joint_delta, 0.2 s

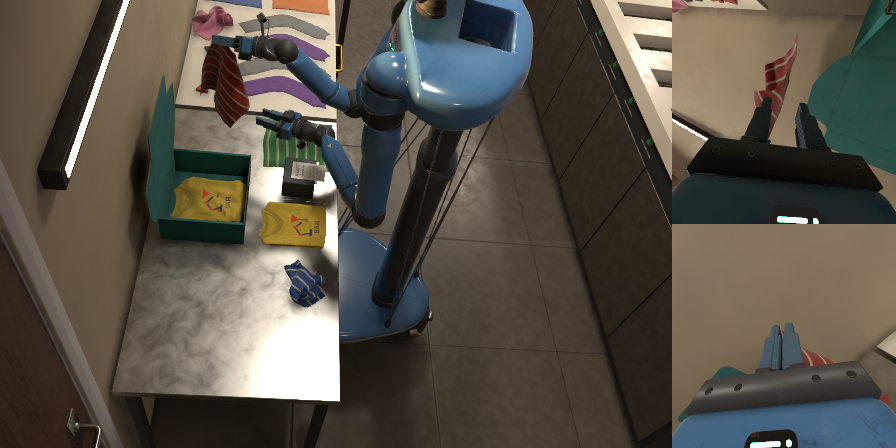R joints -19 12 123 -21 -53 -130, 644 -90 432, 100 4 -9, -2 -82 -57, 6. L joints -50 -15 114 -68 -42 67, 465 -29 222, 97 -19 -13, 20 98 0, 35. Torso joints 732. Base. Camera 53 1448 1653, 4 -62 -79, -96 -23 13

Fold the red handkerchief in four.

R500500500500500500497 B500500500
